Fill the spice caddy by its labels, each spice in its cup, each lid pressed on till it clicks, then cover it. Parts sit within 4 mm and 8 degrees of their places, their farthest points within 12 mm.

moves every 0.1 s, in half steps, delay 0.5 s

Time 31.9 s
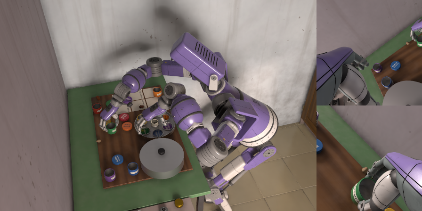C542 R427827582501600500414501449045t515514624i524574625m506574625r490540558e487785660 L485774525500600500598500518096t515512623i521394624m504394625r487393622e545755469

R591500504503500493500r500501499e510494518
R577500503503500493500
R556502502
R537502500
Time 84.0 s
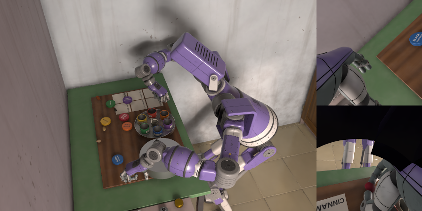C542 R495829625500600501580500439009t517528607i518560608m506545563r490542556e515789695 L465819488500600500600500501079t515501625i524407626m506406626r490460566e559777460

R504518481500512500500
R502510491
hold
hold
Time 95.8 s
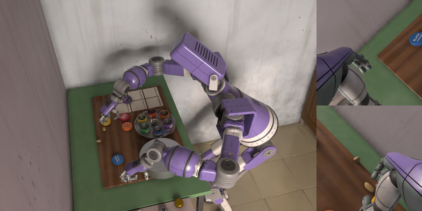C542 R419833594500600500410500455025t516519606i516575608m506543574r490540566e488791662 L465819488500600500600500501079t515501625i524407626m506406626r490460566e559777460

hold
hold
R501514494500510500500t500502500i500497500
R502528489500520500500t500505500i500495500
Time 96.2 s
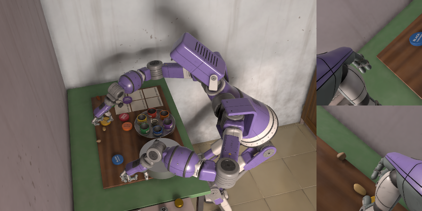C542 R411838595500600500406500465025t516519606i516575608m506543574r490540566e487794658 L465819488500600500600500501079t515501625i524407626m506406626r490460566e559777460

R501536487500522500500
R500534492500520500500i500495500
R501526496i500495500
R502512500t501502500i501495500
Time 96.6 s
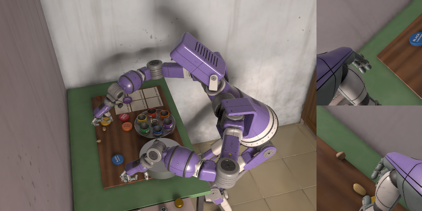C542 R411840595500600500405500469023t517520606i516573608m506543574r490540566e487793658 L465819488500600500600500501079t515501625i524407626m506406626r490460566e559777460

R500506500t501503500i501495500
R500502500t501504500i501495500
Rt500504500i500495500
Rt500504500i500495500
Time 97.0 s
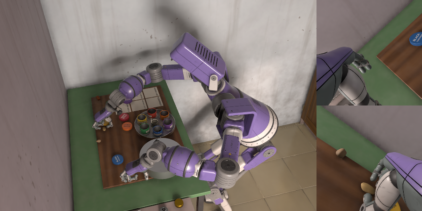C542 R412846593500600500402500480016t517524607i517567608m507543574r490540566e486796654 L465819488500600500600500501079t515501625i524407626m506406626r490460566e559777460

Rt500503500i500495500
Rt500501500i500499500
Rt500501498i500498498
Rt501504497i501496497m500500497r500501498
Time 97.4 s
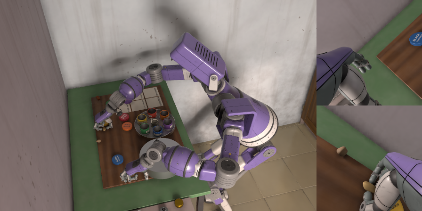C542 R412847593500600500402500480009t517528607i518561608m507543574r490540566e486797654 L465819488500600500600500501079t515501625i524407626m506406626r490460566e559777460

Rt500505498i501494497r500500497
Rm500500497
Rt500504499i501493498m500500497r500500497
R502490500i501494497m500500497r500500497
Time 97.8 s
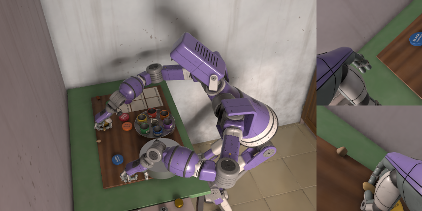C542 R412846593500600500402500480007t517530607i518559608m507543574r490540566e486797655 L465819488500600500600500501079t515501625i524407626m506406626r490460566e559777460

R506478501500498500500t500503498i501494497m500500497
R516462500500492500500m500500497r500501497
R531452499500482500500t500502498m500500497
R549450497500472500500m500500497r500501497
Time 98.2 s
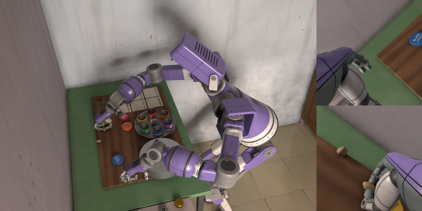C542 R412846593500600500402500480004t518532606i518559608m507543570r490540562e486797655 L465819488500600500600500501079t515501625i524407626m506406626r490460566e559777460

R561454499500466500500m500501498r500501498
R566462500500464498500i501495498e519480547
R569468499500462498500e520480545
R569476499500462498500
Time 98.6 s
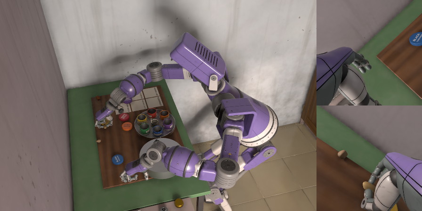C542 R415839593500600500404500473004t518532607i518559608m507544566r490541558e487794658 L465819488500600500600500501079t515501625i524407626m506406626r490460566e559777460

R569482497500462498500
R569486497500460498500
R567488497500462500500
R567492499500462500500
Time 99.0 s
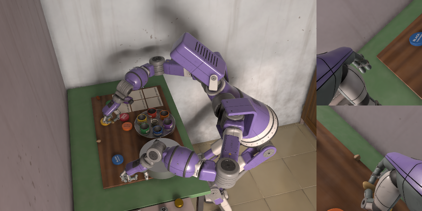C542 R431830593499600500415499447005t518532606i518559608m507544564r490542557e491790668 L465819488500600500600500501079t515501625i524407626m506406626r490460566e559777460

R567494499500462498500
R569496499500462498500
R569500497500462498500
R567500497500462498500e515494519
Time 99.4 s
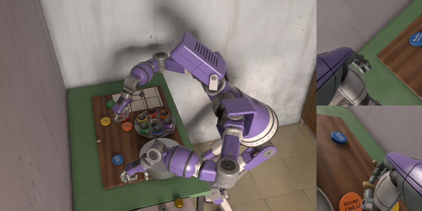C542 R444827592499600500431499428005t518532606i518559608m507544564r490542557e496790675 L465819488500600500600500501079t515501625i524407626m506406626r490460566e559777460

R567500497500462498500
R567500499502462500500
R566500500502464500500
R567500497500462498500
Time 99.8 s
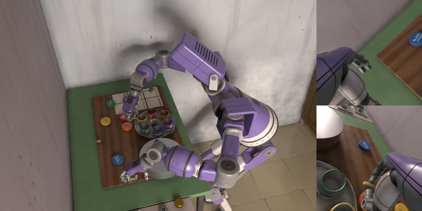C542 R460826592499600500457499410005t518532606i518559608m507544564r490542557e500790681 L465819488500600500600500501079t515501625i524407626m506406626r490460566e559777460

R567502497500462498500
R567504499500462498500
R566508500500464498500
R569514497500462498500
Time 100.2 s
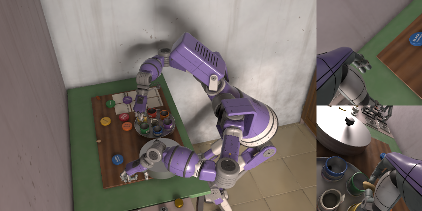C542 R473826592499600500480500402005t518532606i518559608m507544564r490542557e502789684 L465819488500600500600500501079t515501625i524407626m506406626r490460566e559777460

R565520498500464500500e499502496
R557526498500468500500e500506498
R545528500500474500500t499501499i501494497r500500501
R533524499502482498500 L500500500
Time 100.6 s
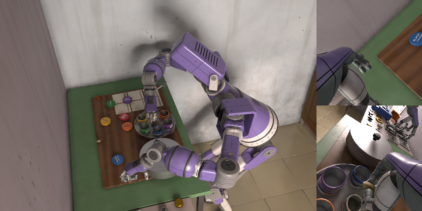C542 R489828591500600500511500401005t518532606i518559608m507544564r490542557e504791685 L465819488500600500600500501079t515501625i524407626m506406626r490460566e559777460

R518516500502490498500
R508510500
hold
hold
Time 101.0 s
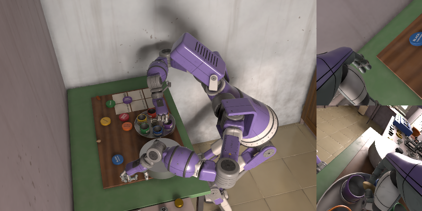C542 R499832591499600500531500405005t518532607i518559608m507544564r490542557e504793685 L465819488500600500600500501079t515501625i524407626m506406626r490460566e559777460

hold
Rt500501499i501497498
R500498500t501500500i500499500
R500496500t500499500i500501500
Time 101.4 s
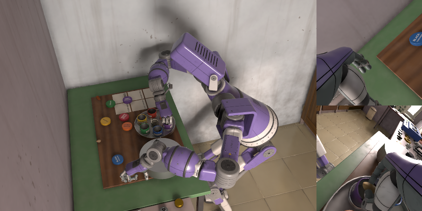C542 R502835591500600500535500406005t517531607i518559608m507544564r490542557e504794684 L465819488500600500600500501079t515501625i524407626m506406626r490460566e559777460

Rt500498500i500502500
R500498500t500497500i500502499
R500494500t499497501i499503500
R500480500t499492501i499509500m500499504r500499503
R495468503500502500500t497489500i498514500m500500506r500499505
R471470519500512500500t498489502i498515501m500500506r500499505
